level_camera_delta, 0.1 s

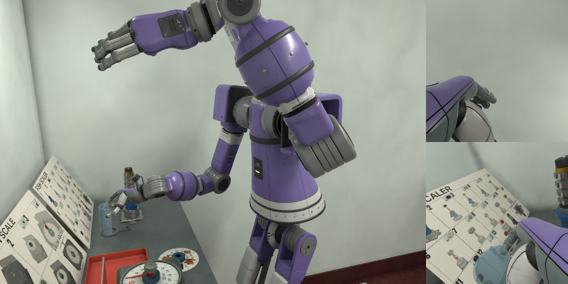R -400 518 1065, -71 58 -40, -49 0 87, 39, tips 15 9 120, 15 81 113, 6 44 64, -10 42 56. L -159 -28 610, -66 40 64, 68 -3 73, 96, tips 15 12 123, 21 -106 124, 4 -106 125, -13 -107 122. Base. Camera 648, 0 24 97, 100 1 0

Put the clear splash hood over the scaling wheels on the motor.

R514448509500502500485t502519498i502485496m500500500r500501499 L500500500 B500500500
